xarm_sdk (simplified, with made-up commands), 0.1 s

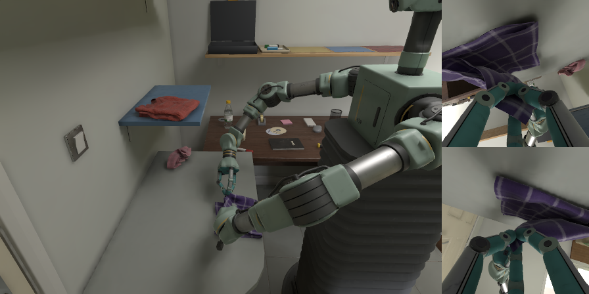R 552 -83 863, 3 81 -59, -98 14 13, 1, tips 0 -7 147, 8 4 149, -7 6 149. L 538 51 858, 2 -81 -58, 99 11 -13, 0, tips 0 5 148, 6 -2 149, -9 -7 149. Base. Camera 521 768 1543, 5 -88 -48, -100 -5 -2
right.set_servo_cartesian([551.8, -83.1, 863.4, 167.6, 53.1, -107.9])
right.set_gripper_position(5)
right.move_thumb(0.0, -7.2, 147.5)
right.move_index(8.5, 4.0, 149.2)
right.move_middle(-6.7, 5.5, 149.2)
left.set_servo_cartesian([538.2, 50.6, 858.2, -167.8, 53.4, 106.4])
left.set_gripper_position(0)
left.move_thumb(0.0, 5.2, 147.6)
left.move_index(5.8, -2.3, 148.9)
left.move_middle(-9.0, -7.0, 149.2)
base.move(0.0, 0.0, 0.0)

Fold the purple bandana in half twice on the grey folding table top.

right.set_servo_cartesian([563.1, -84.1, 845.8, 156.6, 48.4, -121.3])
right.set_gripper_position(236)
right.move_thumb(0.0, 19.5, 129.5)
right.move_index(-27.1, -16.1, 118.3)
right.move_middle(27.9, -16.3, 118.4)
left.set_servo_cartesian([548.0, 51.5, 841.9, -156.6, 48.7, 120.2])
left.set_gripper_position(247)
left.move_thumb(0.0, -21.3, 129.0)
left.move_index(-29.0, 16.7, 118.0)
left.move_middle(27.2, 15.5, 118.2)
base.move(0.2, 0.0, 0.0)
